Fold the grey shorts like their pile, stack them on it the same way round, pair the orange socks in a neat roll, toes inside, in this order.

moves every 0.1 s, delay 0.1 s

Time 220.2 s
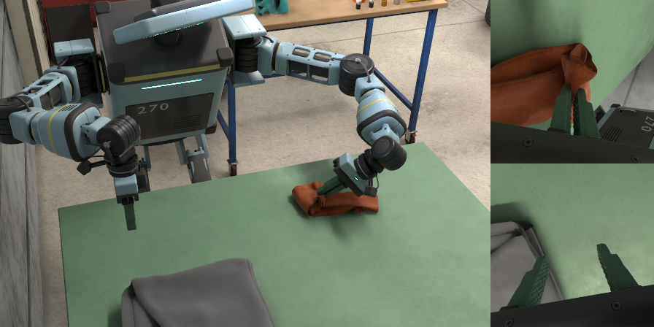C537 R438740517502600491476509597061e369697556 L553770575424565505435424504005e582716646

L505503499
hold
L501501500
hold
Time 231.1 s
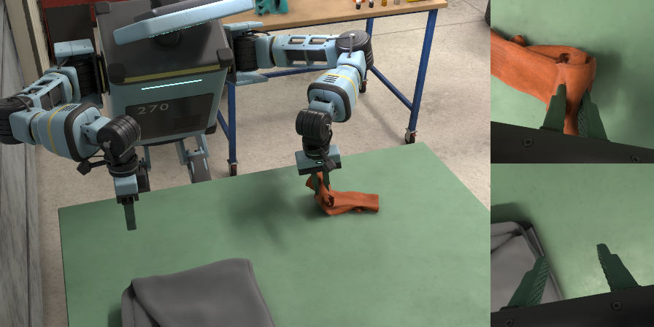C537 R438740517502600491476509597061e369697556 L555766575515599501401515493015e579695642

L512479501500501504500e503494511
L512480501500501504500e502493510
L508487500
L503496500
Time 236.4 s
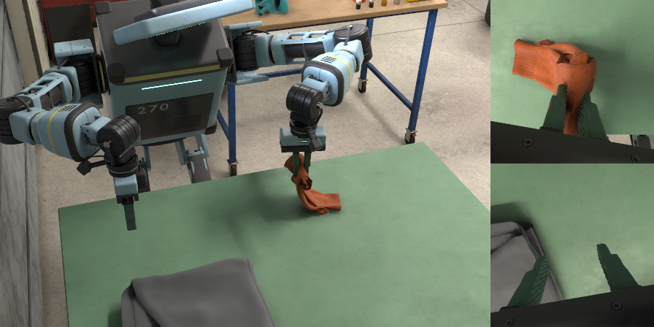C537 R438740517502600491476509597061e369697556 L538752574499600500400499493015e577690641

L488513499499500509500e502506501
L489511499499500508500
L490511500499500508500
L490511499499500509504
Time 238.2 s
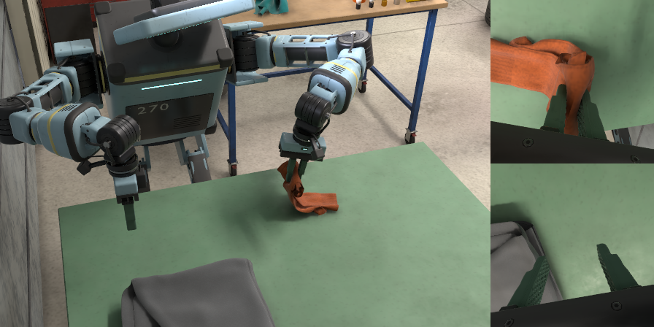C537 R438740517502600491476509597061e369697556 L535755573482598498402482493015e579695643

L518483501501500494500e499488505
L518483502501500494500
L519482502500500493500
L520481501500500493500
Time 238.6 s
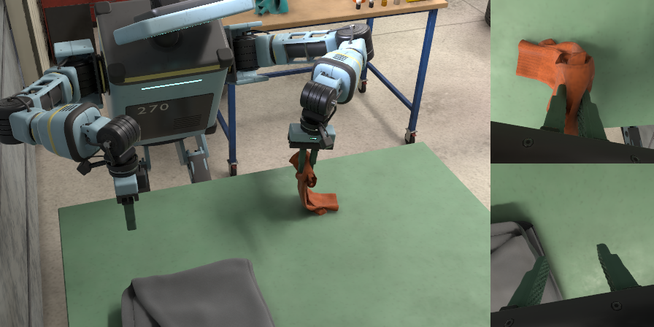C537 R438740517502600491476509597061e369697556 L543748574491600500401491493015e579690645

L521480501501500493500
L522479502501500493500
L521480502500500494500
L521482501500500494500
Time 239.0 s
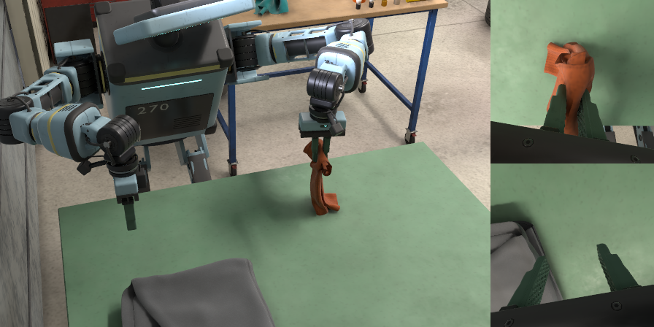C537 R438740517502600491476509597061e369697556 L552739575502600500400502493015e579687647

L521486501501500494500
L521490501501500495500e499494503
L521494501500500496500
L521496502500500496500
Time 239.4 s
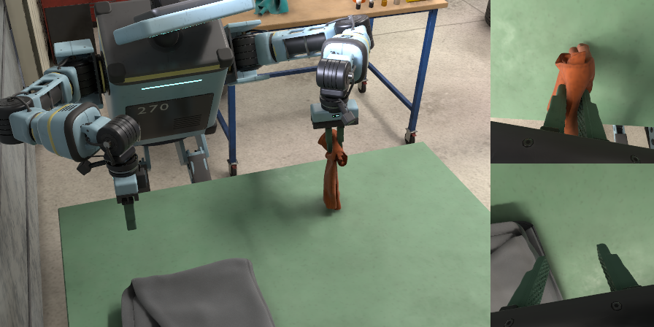C537 R438740517502600491476509597061e369697556 L562733575509600501401509493015e579685648

L521498502500500497500
L521497501500500497500
L520498501500500497500
L518499501500500497500
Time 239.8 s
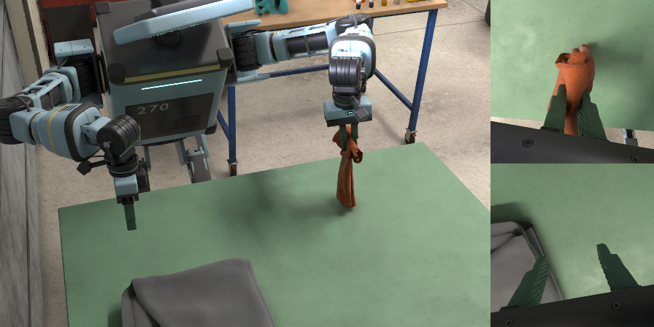C537 R438740517502600491476509597061e369697556 L571731576514599501401514494014e579686650

L513499501
L508499500
L504500500500500499500
L501500500
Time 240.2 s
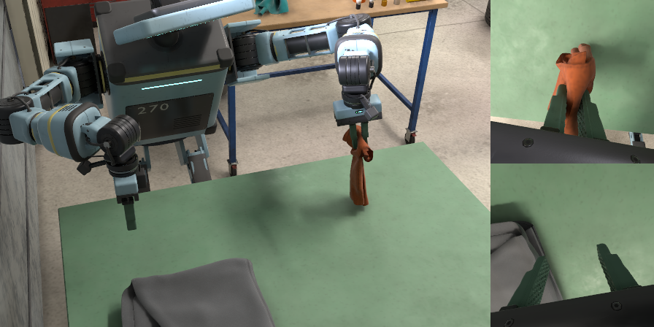C537 R438740517502600491476509597061e369697556 L577731576516599501402516493014e580686651

hold
hold
hold
hold
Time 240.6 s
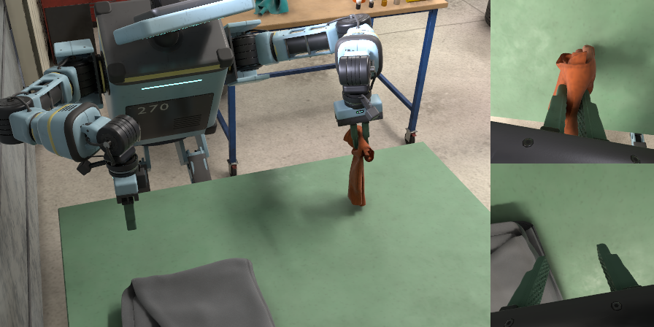C537 R438740517502600491476509597061e369697556 L577731576517599501402517494014e580686651

hold
hold
hold
hold
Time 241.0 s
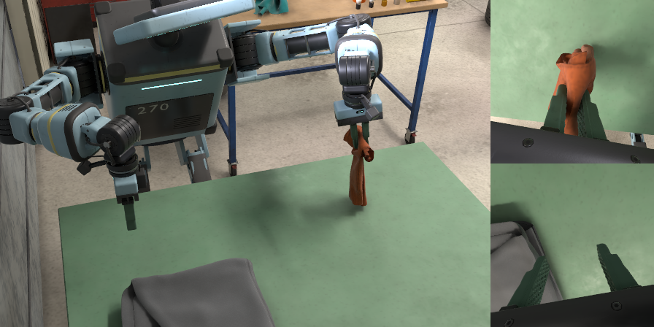C537 R438740517502600491476509597061e369697556 L577731576517599501402517494014e580686651

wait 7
L499500500
L495502500
L489505499e498496498
L486505499
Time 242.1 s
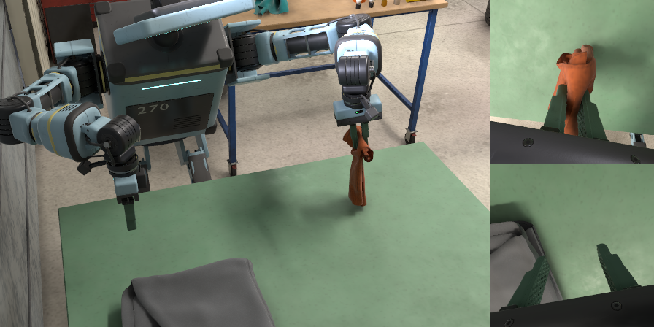C537 R438740517502600491476509597061e369697556 L576731576517599501402517494014e580686651

L485504499
L483504499500499499500
L482504499
L480503499500500498500
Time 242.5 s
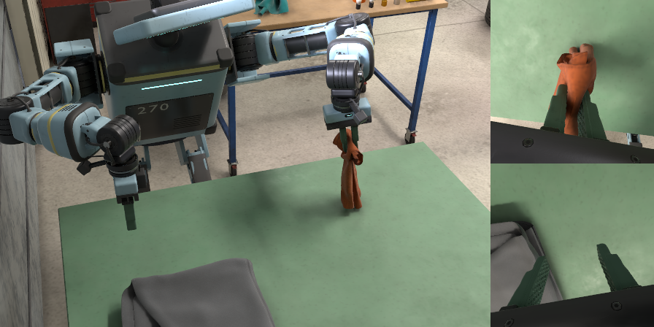C537 R438740517502600491476509597061e369697556 L570733576518598501402518493014e579685650

L479503499
L479503498501500498500
L479503498
L478503499
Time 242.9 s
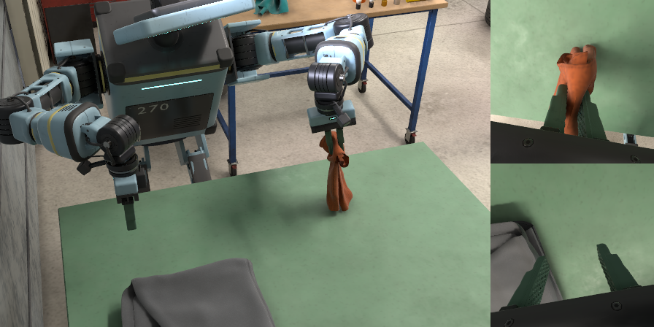C537 R438740517502600491476509597061e369697556 L561735575520598502402520493014e577684646

L479503499e495495493
L479503499e494494492
L480503498e494495492
L480504498
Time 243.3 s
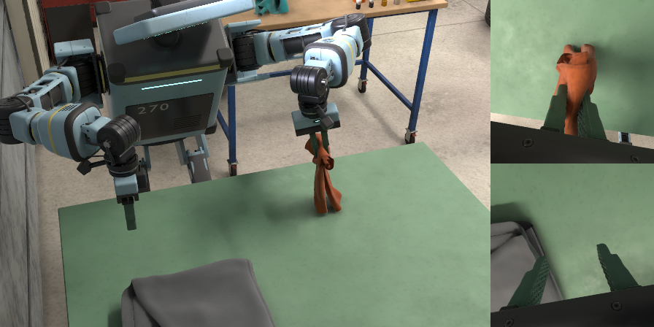C537 R438740517502600491476509597061e369697556 L551736574520598502402520493014e575682642

L480504499
L480505499
L481506499499500501500
L481506499499500502500
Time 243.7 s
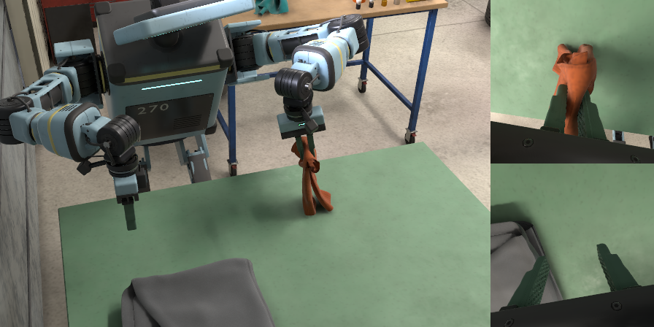C537 R438740517502600491476509597061e369697556 L542738574520598502402520493014e572681638

L481506499500500503500
L481507498500500504500
L482508498500500504500
L483509499500501505500e498502495
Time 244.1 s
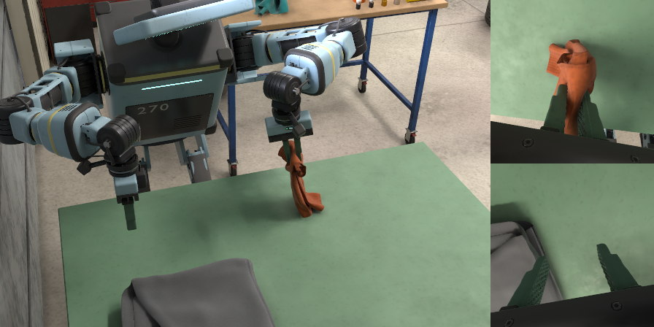C537 R438740517502600491476509597061e369697556 L534741573516599501402516493014e571682635

L484509499499500505500e499503496
L485509499499500506500e500504497
L485510499500500506500
L486511499500500506500
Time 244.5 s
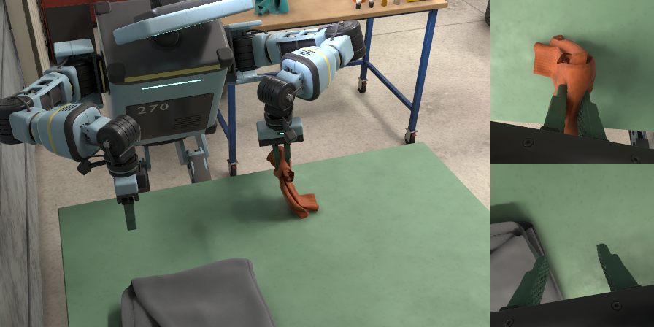C537 R438740517502600491476509597061e369697556 L526745573508600500401508493014e570684632

L486511499499500507500
L487511499499500507500
L488511499500500506500
L488510499500500506500
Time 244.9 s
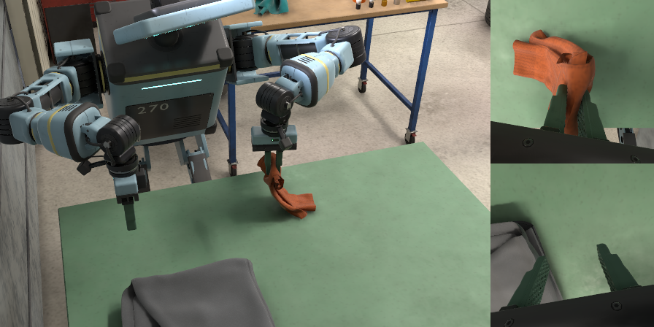C537 R438740517502600491476509597061e369697556 L520750572499600500400499493014e571687631

L489510499499500506500
L491511500499500507500
L492512500500500507500
L493512499500500507500
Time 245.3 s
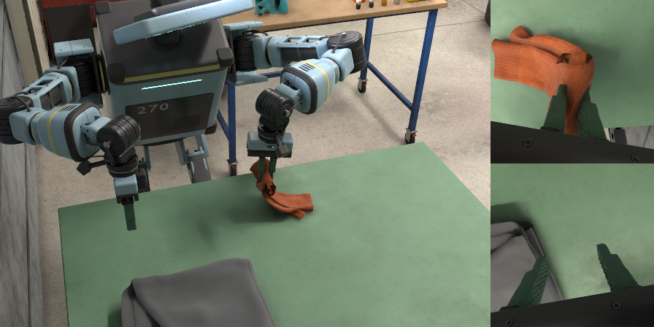C537 R438740517502600491476509597061e369697556 L515754572489599499401489493014e572691630

L493512499499500508500
L494512500499500510500e506509506
L495512500499500510500e506510506
L498507499
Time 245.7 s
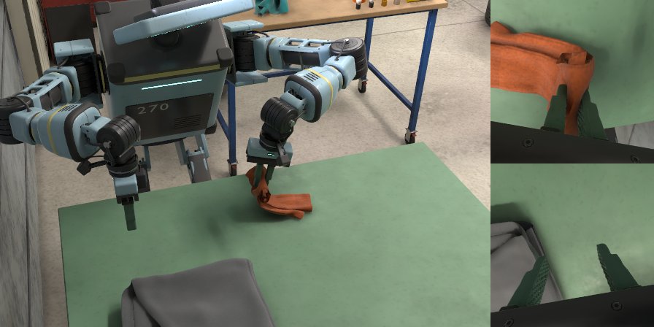C537 R438740517502600491476509597061e369697556 L512760572477597498403477493014e574696632

L499503500500500502500
hold
L500500500
L501500500500500501500
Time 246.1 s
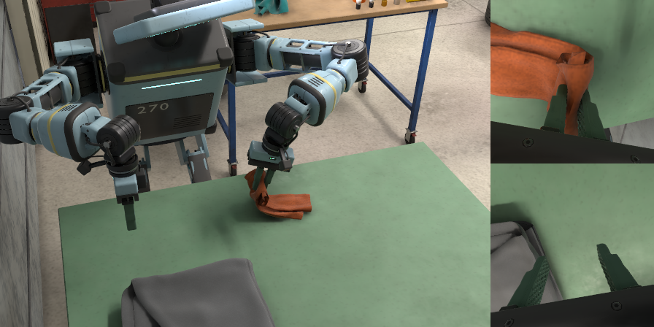C537 R438740517502600491476509597061e369697556 L512762572472596498404472493014e575698633

L501503500500500506500
L501506500499500511500
L502507500499500514500
L502506500499501514500
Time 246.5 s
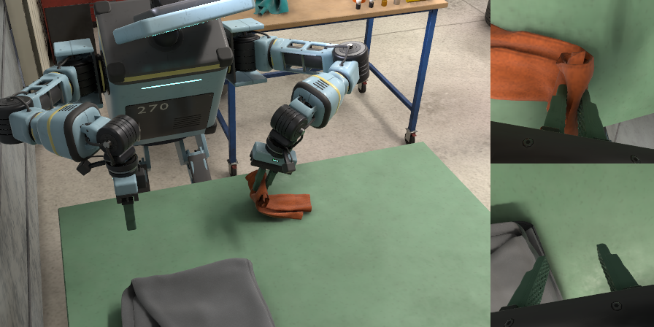C537 R438740517502600491476509597061e369697556 L512763572464593497407464493014e577701635

L502506500499501513504
L503506500499500512500
L504505500499500512500
L504505501499500511500
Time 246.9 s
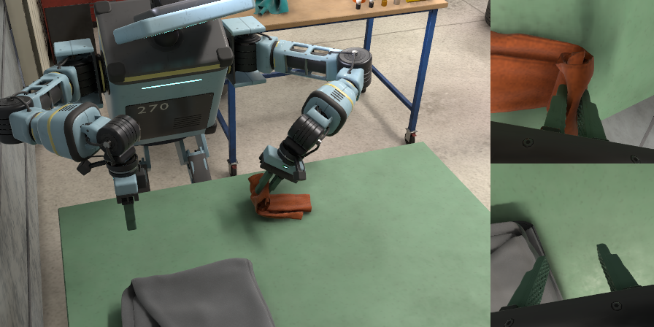C537 R438740517502600491476509597061e369697556 L513766572447585496416447494014e580708640

L505505500500500511500
L506504500500500511500
L507504501499500510500
L506504501499500509500
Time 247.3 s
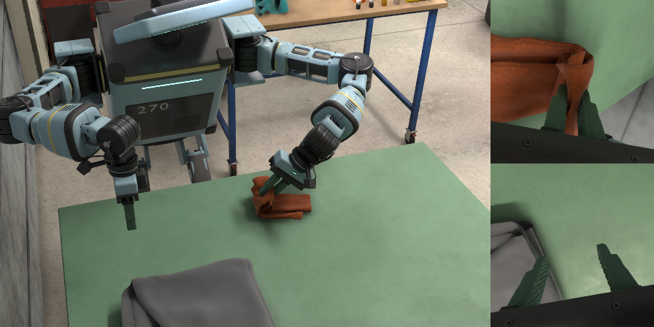C537 R438740517502600491476509597061e369697556 L515768572434575496426433495014e582714644

L506504500500500508500
L507504500500500507500
hold
hold
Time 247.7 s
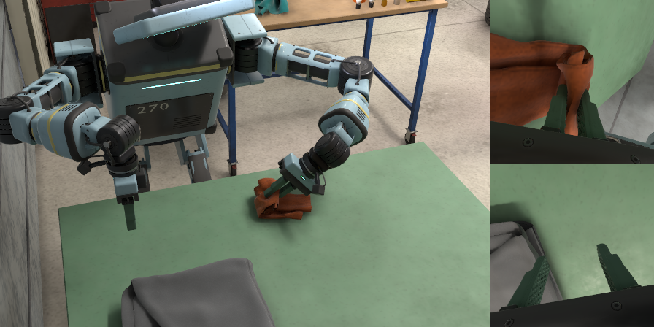C537 R438740517502600491476509597061e369697556 L518770572425566495434425495014e583718647

hold
hold
hold
L502501500
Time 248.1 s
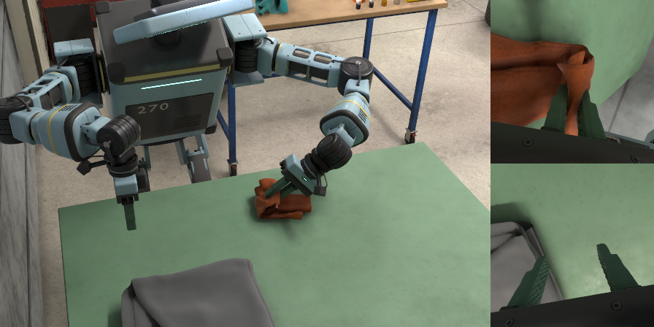C537 R438740517502600491476509597061e369697556 L519770572425566495434425495014e583718647

L505501500
L506501500
L505501501
L503500501
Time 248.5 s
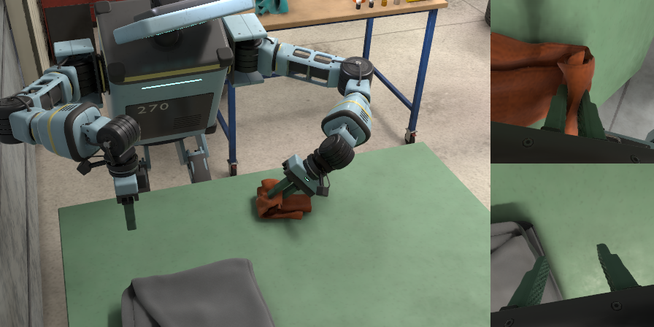C537 R438740517502600491476509597061e369697556 L521771572425566495434425495014e583719648

L502500500
hold
hold
L498499500500500501506e500495498
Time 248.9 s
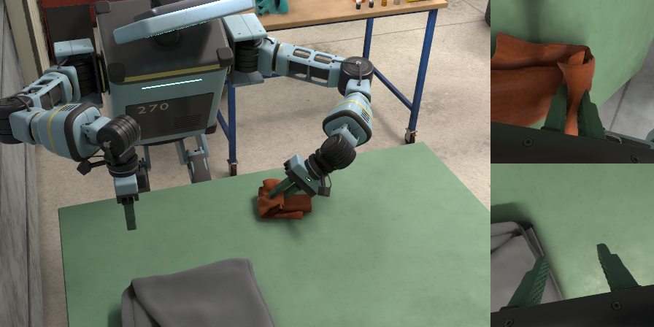C537 R438740517502600491476509597061e369697556 L521771572425566495434425495014e583719648

L496497500500500500510e500495498
L497497500500500500506
L498498500500500500507
L499498500
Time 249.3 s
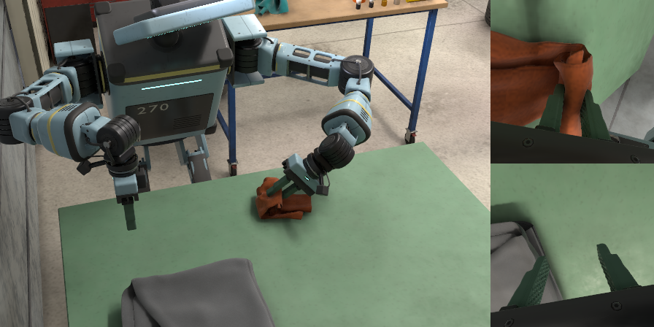C537 R438740517502600491476509597061e369697556 L520770572425565495435424495021e583718648

L500497500
L501498500
L503498500
L506498500
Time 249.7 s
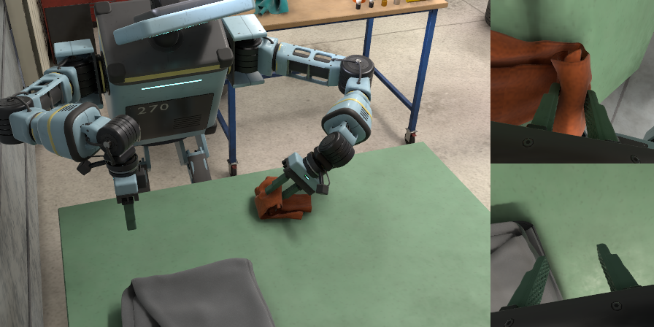C537 R438740517502600491476509597061e369697556 L520769572425566495435425495031e583717648

L509499500
L511499501
L512499501
L512499501
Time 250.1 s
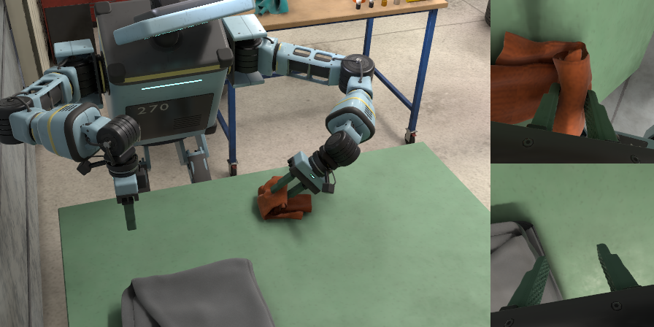C537 R438740517502600491476509597061e369697556 L525768573425566495435424495031e583717649

L512499501
L512499501
L511499500
L509498500
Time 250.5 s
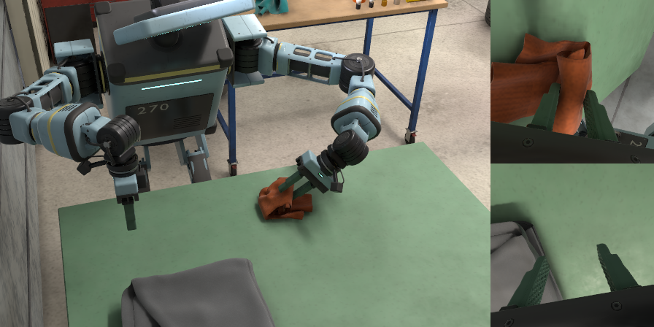C537 R438740517502600491476509597061e369697556 L530768573425566495435424495031e584717650

L507498501500500500503
L506496501500500498500
L505494500500500496503
L504491500500500494500
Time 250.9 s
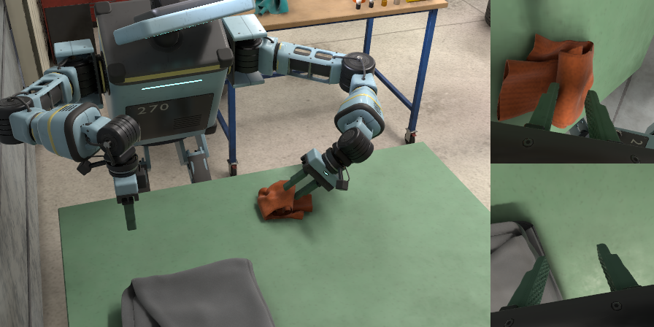C537 R438740517502600491476509597061e369697556 L533766573426567495433426495037e584717651

L504489500501500492503
L504488501501500489500e500485499
L503488500501500489500e499484497
L502492500500500493500
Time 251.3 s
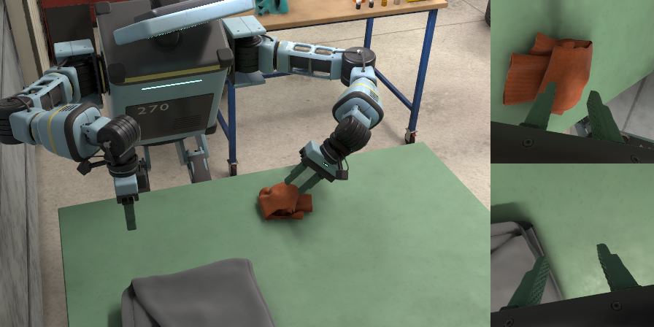C537 R438740517502600491476509597061e369697556 L535761573436577496424436495040e584712651

L501497500500500498500
hold
hold
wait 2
L498498498500501495503
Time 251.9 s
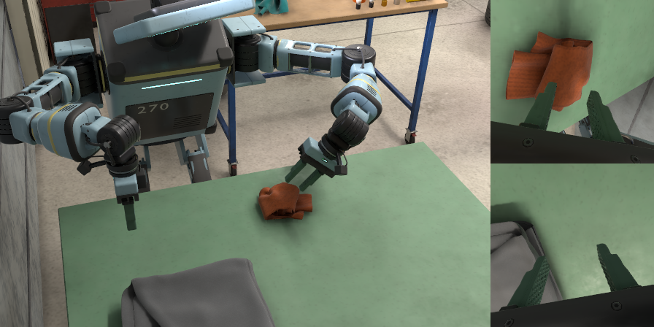C537 R438740517502600491476509597061e369697556 L535760573439579496421438494040e584710651

L495495497500501491505
L494495497501501489500
L495496497501501489503
L495497497500501489500
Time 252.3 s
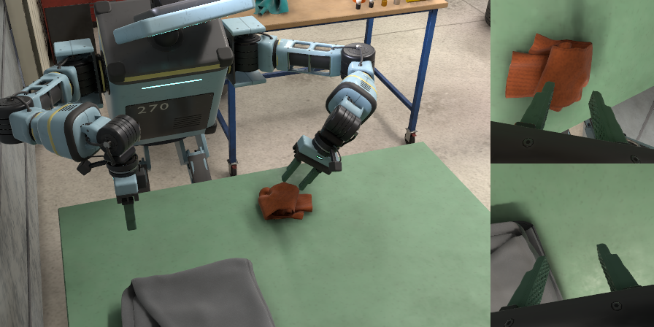C537 R438740517502600491476509597061e369697556 L533758572447585497415447495045e583707648

L494498498500501488500
L494499498501501488500
L494500497501501488503
L494501497500501488500
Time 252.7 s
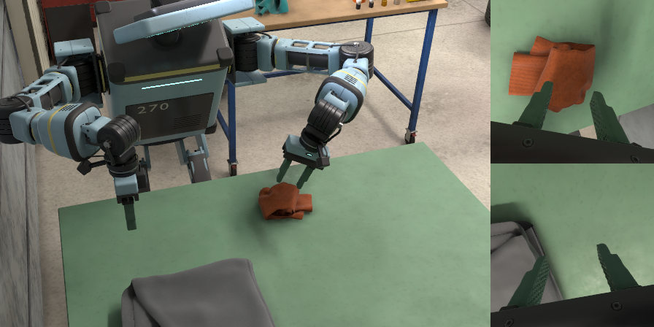C537 R438740517502600491476509597061e369697556 L531757571463593499407463496048e581703643

L494502498500501487500e492488487
L494503499500500487500e491485487
L493503499500500487500e490490485
L493504499500500487500e489491484
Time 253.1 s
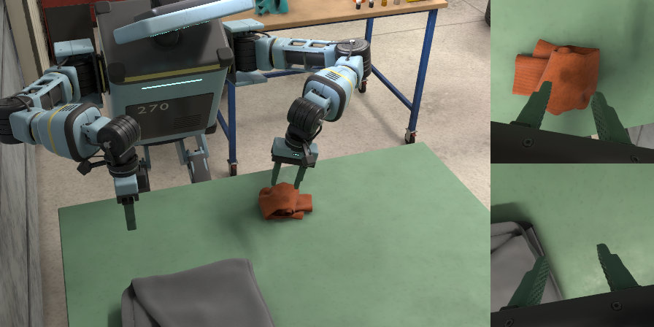C537 R438740517502600491476509597061e369697556 L528758570482598499402482497051e577698637

L493506500500501486500
L493507500500501486500
L493507501500500487500
L496504501500500492500
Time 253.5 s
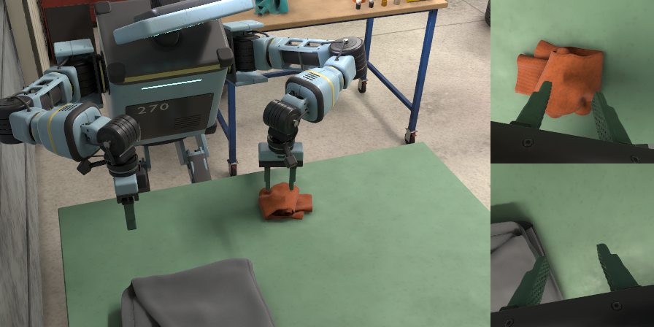C537 R438740517502600491476509597061e369697556 L525761570502600500400502498051e572695630

hold
hold
L500503500
L500507500501500500503
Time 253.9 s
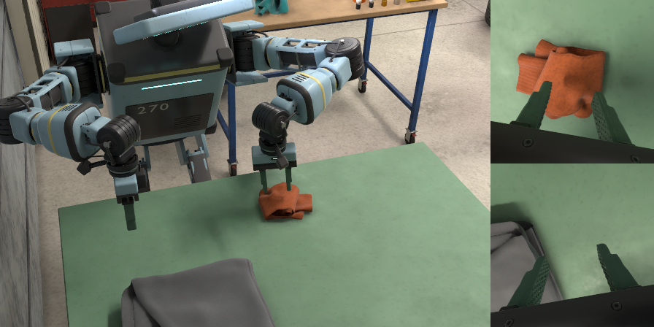C537 R438740517502600491476509597061e369697556 L524762570509600500400509498051e570694627

L500509500
L500510500500500501500
L500512500
L500513500
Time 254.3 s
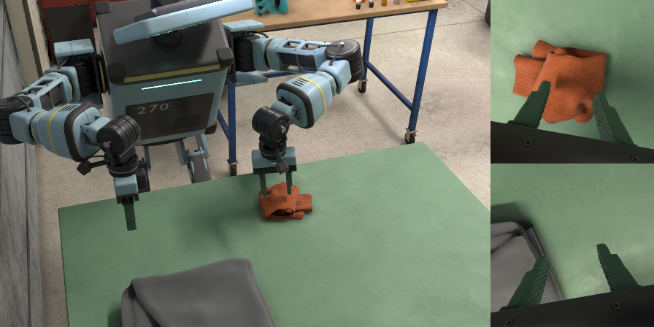C537 R438740517502600491476509597061e369697556 L524765570509600500400509498054e570695626

L500512500
L500512500
L499512500500500501500
L500511499
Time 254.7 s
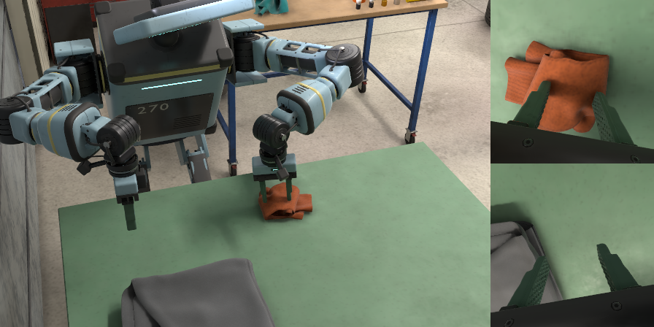C537 R438740517502600491476509597061e369697556 L524771570509600501400509498054e570698626

L500509500e500500500
L500508500
hold
hold
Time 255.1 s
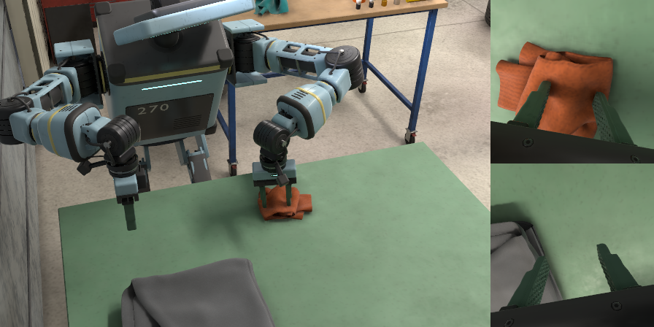C537 R438740517502600491476509597061e369697556 L524775570508600500400508498054e570700625

hold
L500502500500500501500
hold
hold
hold
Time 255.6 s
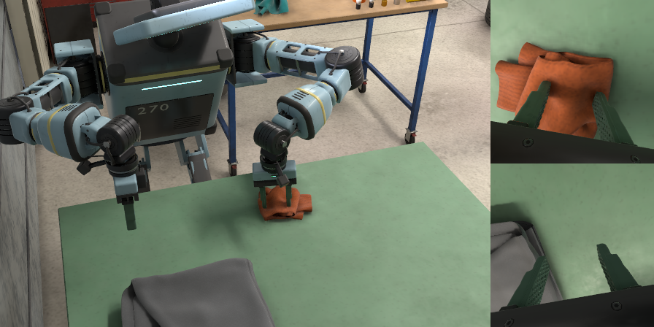C537 R438740517502600491476509597061e369697556 L524775570507600500400507498054e570700625

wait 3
L501502500500500499494
L503502500500500498500
L503502500500500498494
L503502500500500498500
L503501500500500498495
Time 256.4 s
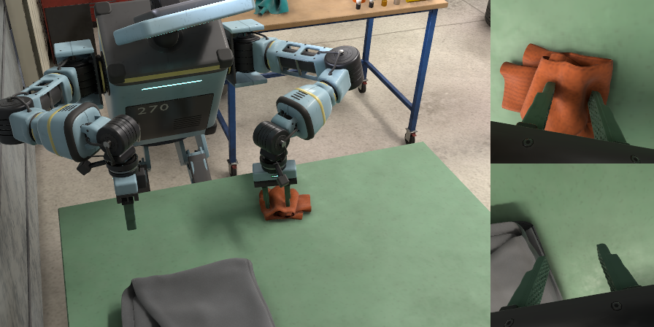C537 R438740517502600491476509597061e369697556 L525775570510599500401510498043e570699625

L504501500500500497500
L504502500500500497494
L504502500500500496500
L504501501500500495493
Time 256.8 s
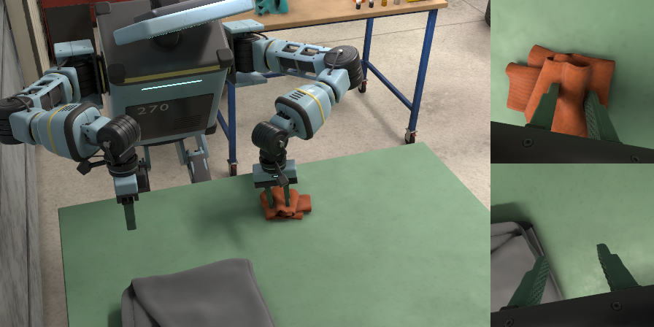C537 R438740517502600491476509597061e369697556 L526775570514599500401514498033e569699624

L504501501500500495500
L504501500501500496494
L504501500501500496500
L504502500500500496494
